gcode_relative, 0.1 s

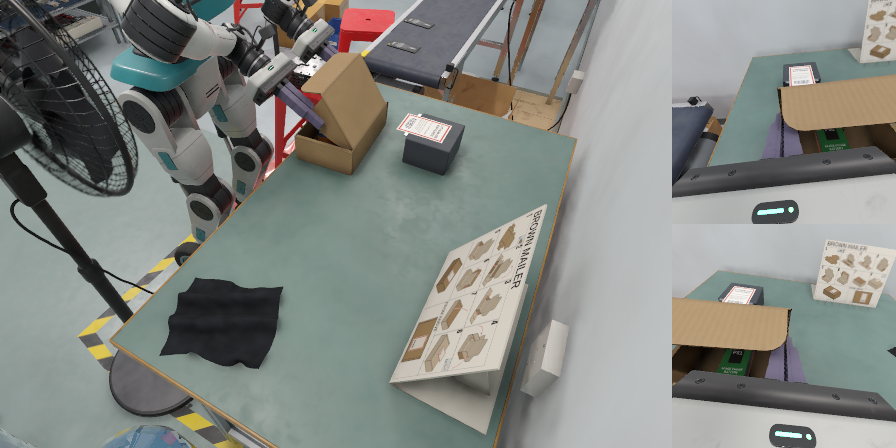R 466 -122 842, 85 -6 -52, -8 -100 -3, 2. L 476 83 843, 85 -2 -53, 0 -100 3, 2. Base. Camera 813 -830 1390, -26 60 -75, 92 40 0

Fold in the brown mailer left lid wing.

T1 G91 G1 X-0.3 Y-1.8 Z-0.1 A-1.0 B-0.1 C1.8 S0.3
T2 G91 G1 X-0.1 Y1.3 Z0.0 A1.3 B0.0 C-1.4 S0.2
